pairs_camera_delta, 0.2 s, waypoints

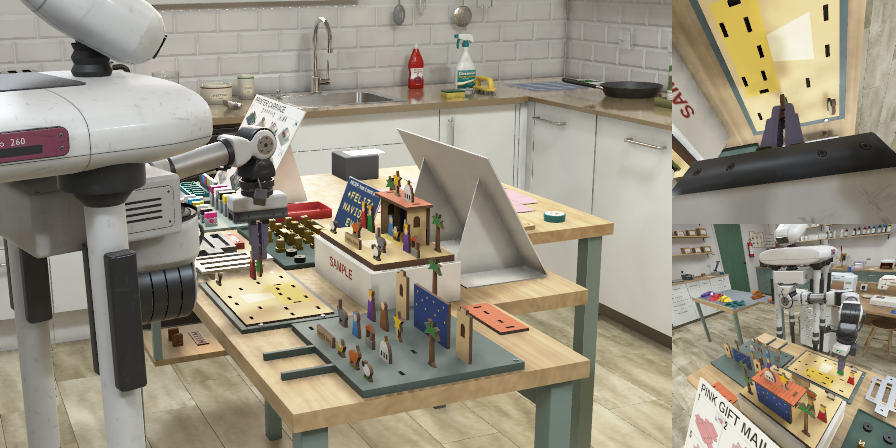R -154 59 2015, 1 97 24, -93 10 -36, 5. Base. Camera 1483, -1 -97 -25

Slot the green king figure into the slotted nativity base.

position x=-3 y=+11 z=+11 rotation rx=+0.4 ry=+0.0 rz=+0.1 grip=-5 | base forward=+0 left=+0 turn_left=+0.0
